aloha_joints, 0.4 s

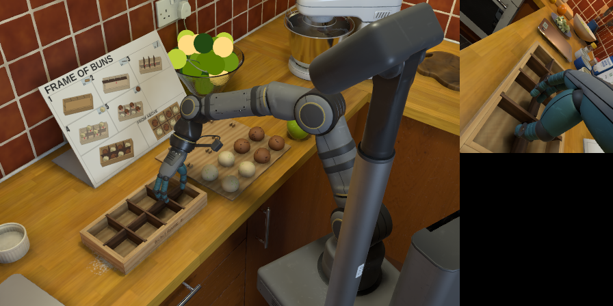R joints -2 29 29 88 26 62 -90, 419 279 69, -2 -1 -100, -27 96 0, 46, tips 13 10 105, 20 69 105, 5 69 105. Torso joints 524. Base. Camera -422 614 927, 67 -39 -63, -51 -86 0
[-0.041, 0.501, 0.499, 1.542, 0.460, 1.076, -1.572, 0.58, 0.013, 0.010, 0.105, 0.020, 0.069, 0.105, 0.005, 0.069, 0.105, 0.524, 0.000, 0.000, 0.000]

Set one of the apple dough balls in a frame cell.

[0.157, 0.219, 0.451, 1.841, 0.634, 0.981, -1.561, 0.69, 0.013, 0.005, 0.104, 0.020, 0.073, 0.105, 0.005, 0.074, 0.105, 0.524, 0.000, 0.000, 0.000]
